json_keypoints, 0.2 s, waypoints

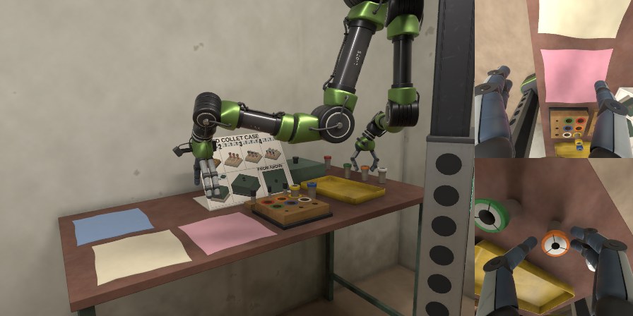R 257 -447 64, 0 0 -100, -92 -40 0, 51, tips 0 -35 145, 12 34 146, -12 34 147. L 467 492 193, 0 0 -100, 85 -53 0, 126, tips 0 75 145, 12 -74 147, -12 -74 147. Base. Camera -179 1237 474, 56 -80 -20, -82 -57 -4
{"right": {"points": [257.9, -447.5, 184.4, 290.1, -433.1, 64.2, 224.7, -461.9, 64.5], "thumb": [0.0, -35.0, 145.3], "index": [11.5, 33.6, 146.1], "middle": [-11.5, 33.6, 146.8]}, "left": {"points": [466.7, 491.5, 313.4, 528.6, 453.3, 193.2, 404.5, 530.5, 193.6], "thumb": [0.0, 75.2, 145.4], "index": [11.5, -74.1, 146.5], "middle": [-11.5, -74.1, 146.5]}, "base": [0.0, 0.0, 0.000]}

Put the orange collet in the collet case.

{"right": {"points": [257.8, -447.6, 181.8, 289.2, -433.6, 61.7, 225.6, -461.6, 62.0], "thumb": [0.0, -33.0, 145.3], "index": [11.5, 32.6, 146.1], "middle": [-11.5, 31.6, 146.8]}, "left": {"points": [467.2, 492.0, 313.0, 528.5, 453.0, 192.8, 405.2, 531.5, 193.3]}, "base": [0.0, -0.1, 0.000]}
